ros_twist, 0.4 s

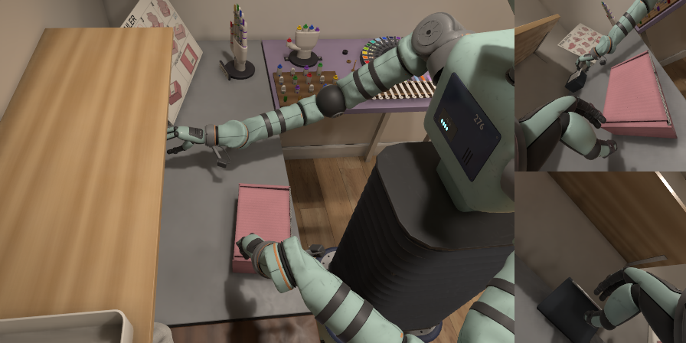R 730 -234 77, 81 -1 -59, 59 -1 81, 28, tips 12 19 105, 18 60 106, 3 60 105. L 519 142 114, -5 -2 -100, -54 84 1, 31, tips 13 -18 104, 18 -61 106, 4 -61 105. Base. Camera 591 481 837, -11 -62 -77, -99 11 5

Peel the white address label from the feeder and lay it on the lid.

right_twist: {linear: {x: 0.060, y: 0.001, z: -0.010}, angular: {x: -0.01, y: -0.10, z: 0.02}}
right_gripper: {position: 0.021}
right_thumb: {thumb_x: 0.001, thumb_y: 0.010, thumb_z: -0.001}
right_index: {index_x: 0.000, index_y: -0.009, index_z: -0.001}
right_middle: {middle_x: 0.000, middle_y: -0.002, middle_z: -0.001}
left_twist: {linear: {x: 0.000, y: 0.000, z: 0.000}, angular: {x: 0.00, y: 0.00, z: 0.00}}
left_gripper: {position: 0.031}
left_thumb: {thumb_x: 0.000, thumb_y: 0.000, thumb_z: 0.000}
left_index: {index_x: 0.000, index_y: 0.000, index_z: 0.000}
left_middle: {middle_x: 0.000, middle_y: 0.000, middle_z: 0.000}
cmd_vel: {linear: {x: 0.000, y: 0.000}, angular: {z: 0.000}}
